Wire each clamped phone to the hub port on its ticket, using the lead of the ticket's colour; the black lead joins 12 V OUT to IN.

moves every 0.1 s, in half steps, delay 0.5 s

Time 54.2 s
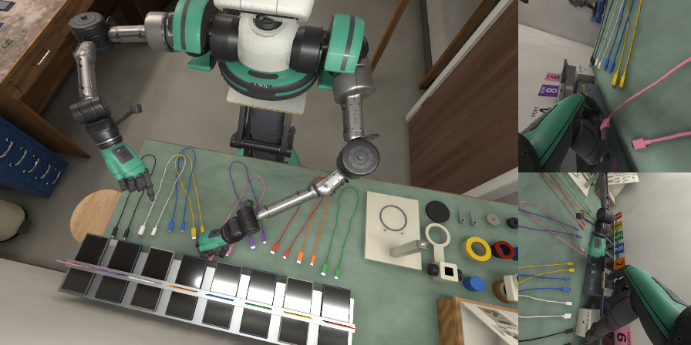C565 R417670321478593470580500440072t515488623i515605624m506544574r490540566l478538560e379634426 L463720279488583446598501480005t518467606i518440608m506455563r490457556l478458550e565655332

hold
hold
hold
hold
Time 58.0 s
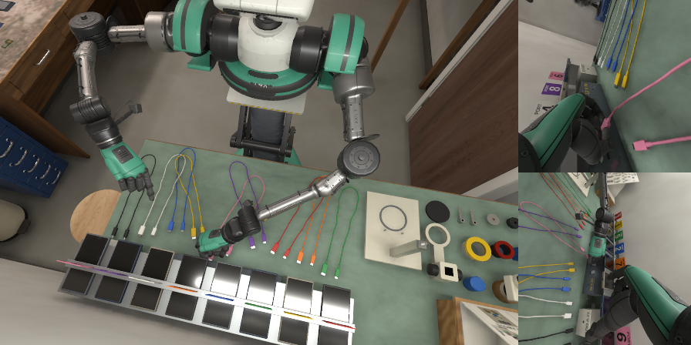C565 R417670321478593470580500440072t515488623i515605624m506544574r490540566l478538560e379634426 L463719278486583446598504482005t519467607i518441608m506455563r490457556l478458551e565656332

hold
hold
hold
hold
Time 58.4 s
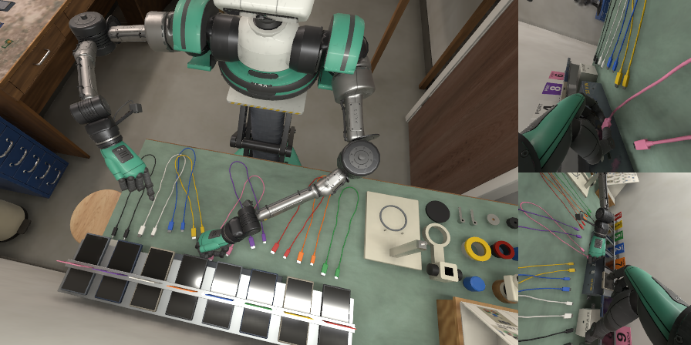C565 R417670321478593470580500440072t515488623i515605624m506544574r490540566l478538560e379634426 L463719278486582445598504482005t520467607i518441608m506455563r490457556l478458551e565656332

hold
hold
hold
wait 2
Lt500479488
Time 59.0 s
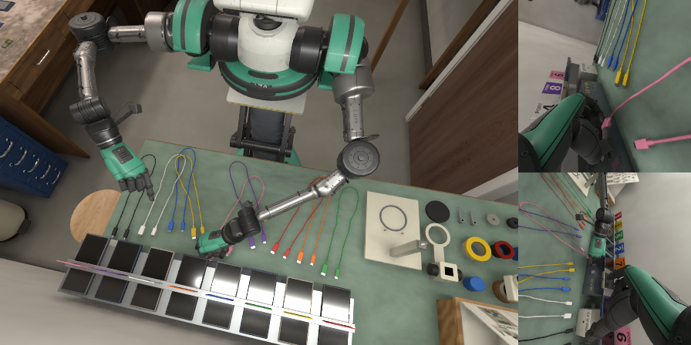C565 R417671321478593470580500440072t515488623i515605624m506544574r490540566l478538560e379634426 L463719277486582445598504482005t520467607i518441608m506455563r490457556l478458551e565656332

hold
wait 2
R500500500
hold
hold
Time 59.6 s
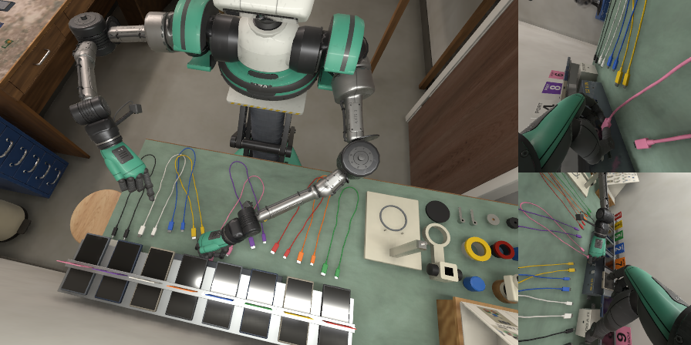C565 R417671321478593470580500440072t515488623i515605624m506544574r490540566l478538560e379634426 L463719277486582445598504482004t519467607i518441608m506455563r490457556l478458551e565656332

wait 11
L500500498496500501500t500479487i505521485
L500500498490502502500
L501498496488504503500
L501498494490504500500
L500498492492502500500
L502498489
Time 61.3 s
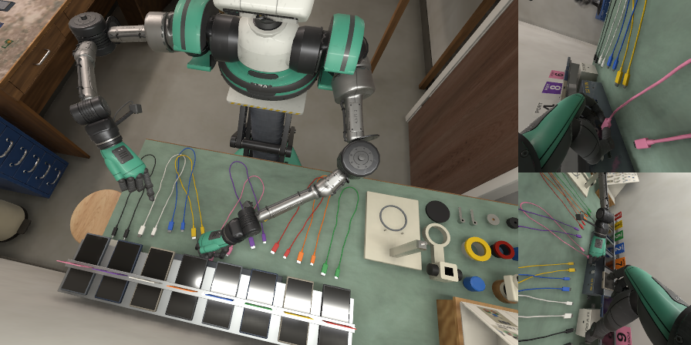C565 R416671321478593470580500440072t515488623i515605624m506544574r490540566l478538560e379634426 L463719277486582445598504482004t519467607i518441608m506455563r490457556l478458551e565656332

hold
L502500491498500500500
hold
hold
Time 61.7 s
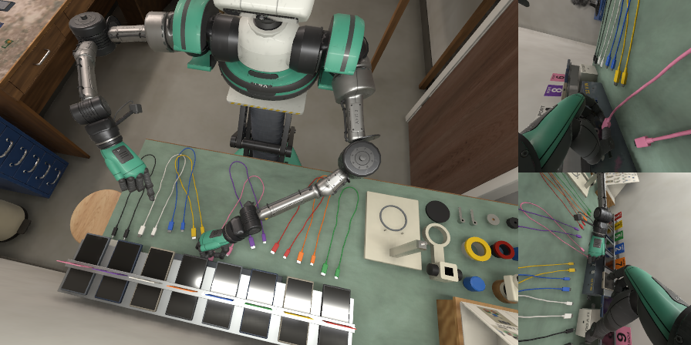C565 R417671321478593470580500440072t515488623i515605624m506544574r490540566l478538560e379634426 L463719277485578440598504480005t519467607i518441608m506455563r490457556l478458551e566657333

hold
hold
Lt499479487
hold
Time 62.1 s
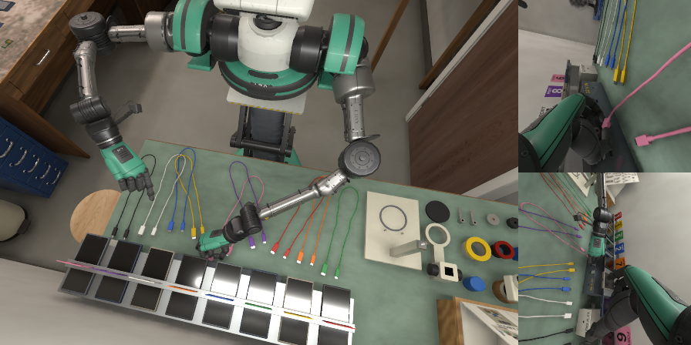C565 R417671321478593470580500440072t515488623i515605624m506544574r490540566l478538560e379634426 L463719277484577438598503479005t518467607i518441608m506455563r490457556l478458551e566657333

hold
L500498492500500500500
hold
hold
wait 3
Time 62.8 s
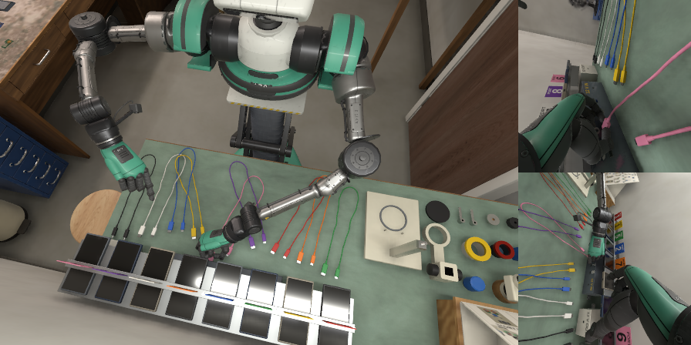C565 R417671321478593470580500440072t515488623i515605624m506544574r490540566l478538560e379634426 L463719277484577438598503479004t518467607i518441608m506455563r490457556l478458551e566657333

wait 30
Lt498480487i505522484
hold
hold
hold
hold
hold
hold
hold
hold
hold
hold
hold
hold
hold
hold
hold
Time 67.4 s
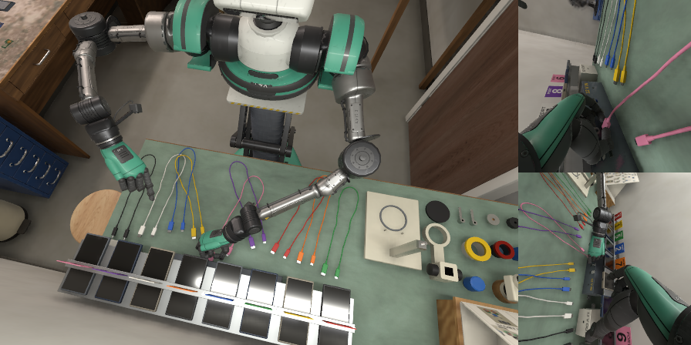C565 R417671321478593470580500440072t515488623i515605624m506544574r490540566l478538560e379634426 L463719277484577438598503479004t518467607i518441608m506455563r490457556l478458551e566657333

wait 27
Lt497480488
hold
hold
hold
hold
hold
hold
hold
hold
hold
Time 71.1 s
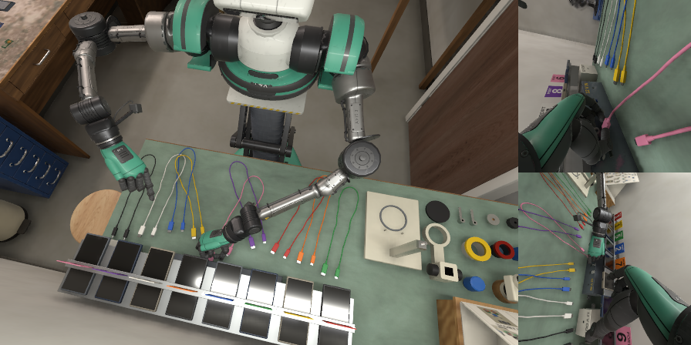C565 R417671321478593470580500440072t515488623i515605624m506544574r490540566l478538560e379634426 L463719277484577438598503479004t516467607i518441608m506455563r490457556l478458551e566657333

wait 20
L501498494t500483491i504518488
L501498496t499493497i501508496
L500498498t500501500i501500500
L500498500i500499500
L500496502t500502500i500498500
L501494506t500503500i499497500
L504486509t500505500i499494500m500500501r500500501l500500501
L508476510t500505500i499493499m500501505r500500503l500502503
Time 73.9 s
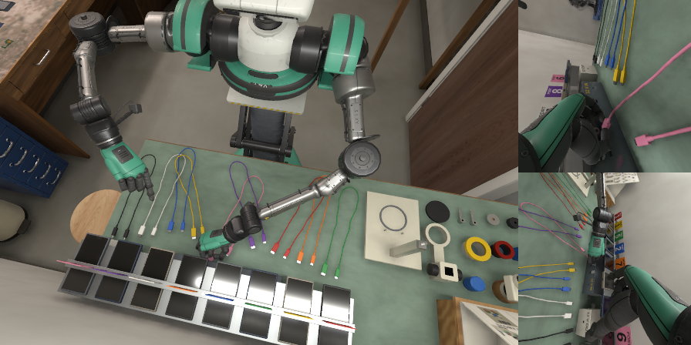C565 R416671321478593470580500440072t515488623i515605624m506544574r490540566l478538560e379634426 L463719277484577438598503479005t516467607i518441609m506455563r490457556l478458551e567657333

L521468510t501503500m500502507r500501503l501503504
L537464510i500498499m500502508r500502506l500501504e545474498
L561468505502502502500m500500506r500501504l500500502
L580478499502504502500m500500504r500500504l500500502
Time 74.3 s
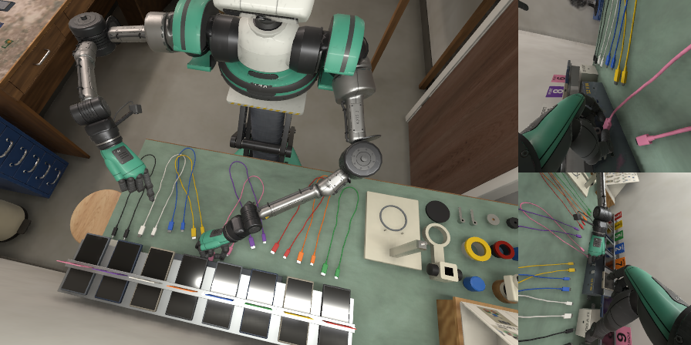C565 R416671320478593470580500440072t515488623i515605624m506544574r490540566l478538560e379634426 L463719277484577438598503479008t516469607i518439609m506455563r490457556l478458551e567657333

L599486492504506501500r500500502
L610492490504506501500m500500501r500500502l500500502
L616494487504506501500r500500502
L617496484505508503500r500500502l501500502
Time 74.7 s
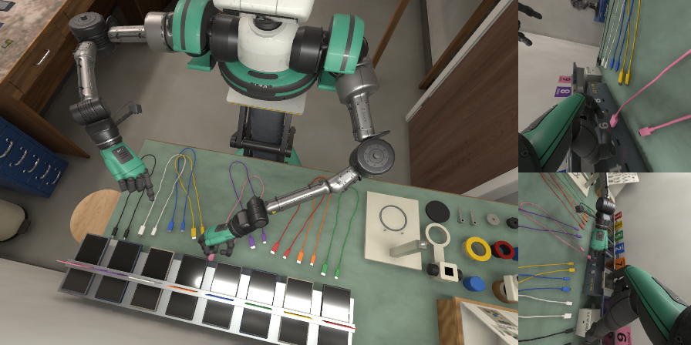C565 R416671321478593470580500440072t515488623i515605624m506544574r490540566l478538560e379634426 L469712279484577438598503479015t517474607i517432608m506457571r490459561l478460555e574654333

L617496484507508503500l501500501
L619496484507508503500r500501501
L619496484504508501500l500501501
L617496484504508501500e546500543
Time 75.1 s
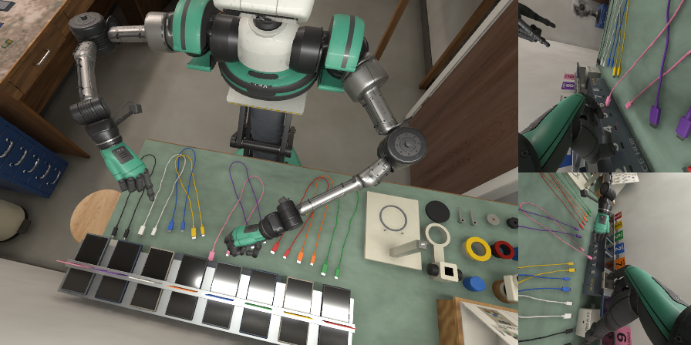C565 R417671321478593470580500440072t515488623i515605624m506544574r490540566l478538560e379634426 L491709278481578440597505475015t517474607i517432608m506457574r490459564l478460557e591648337

L609498484504506501500e536494535
L599500486504504501500e529494530
L586508489504504501500e519498522
L574514490
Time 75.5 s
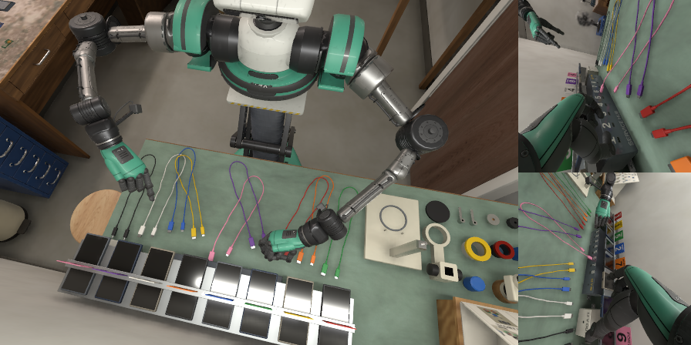C565 R417671321478593470580500440072t515488623i515605624m506544574r490540566l478538560e379634426 L516708276476580445595508470015t517474607i517432608m506457574r490459566l479460559e607649347

L554524492502502500500
L538530496
L520528498
L508524498500500500500
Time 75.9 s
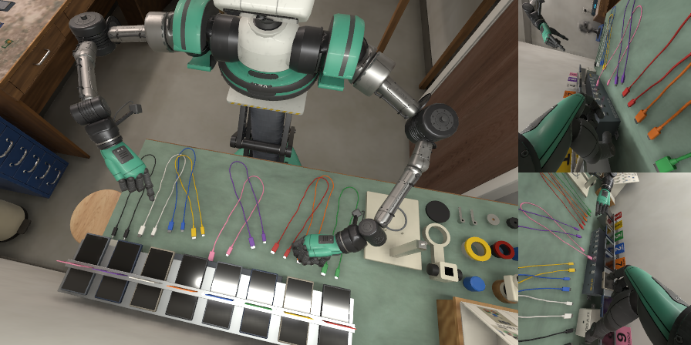C565 R417671321478593470580500440072t515488623i515605624m506544574r490540566l478538560e379634426 L539708273473581448594510466015t517474607i517432608m506457574r490460566l478461560e615649355

L502514500
hold
hold
hold
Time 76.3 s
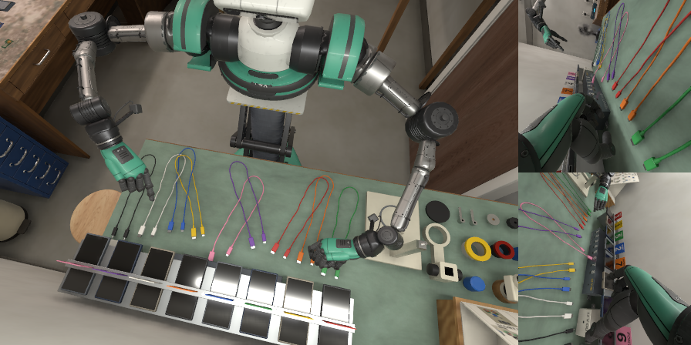C565 R417671321478593470580500440072t515488623i515605624m506544574r490540566l478538560e379634426 L549712272472581449593511465015t517474607i517432608m506457574r490460566l478461560e616650358

hold
hold
hold
hold
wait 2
